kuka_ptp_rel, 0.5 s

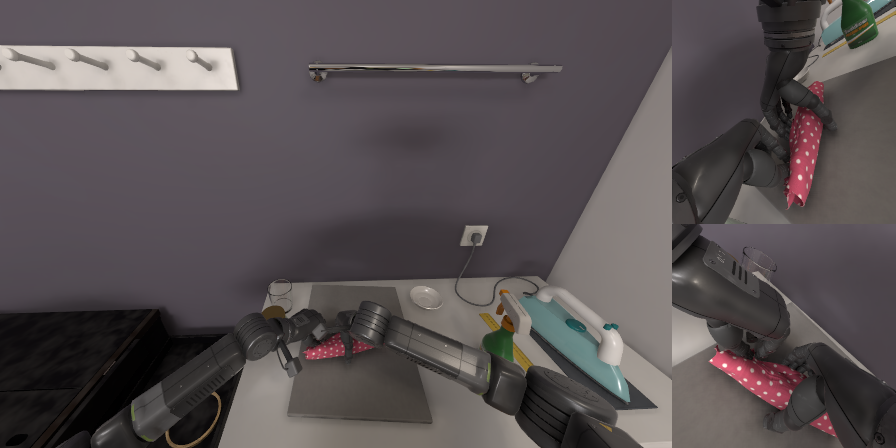R joints 59 22 -73 95 32 -72 58, 507 -1 242, -3 6 -100, 97 25 -1, 77, tips 15 1 125, 21 93 126, 4 94 126, -13 94 122, -27 94 107. L joints 36 34 -48 102 45 -46 4, 511 67 245, 22 -21 -95, -69 66 -31, 0, tips 15 -40 125, 16 -53 126, 7 -45 63, -10 -43 56, -22 -42 51. Torso joints 326. Base. Camera 94 5 821, 89 4 -45, 4 -100 0

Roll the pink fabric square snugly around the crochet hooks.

R: PTP_REL {A1 0.09, A2 0.03, A3 0.07, A4 -0.11, A5 0.14, A6 0.04, A7 -0.14}
R: GRIP(78.1)
R: SET_middle({middle_x 0.0, middle_y -1.1, middle_z 0.0})
L: GRIP(0.4)
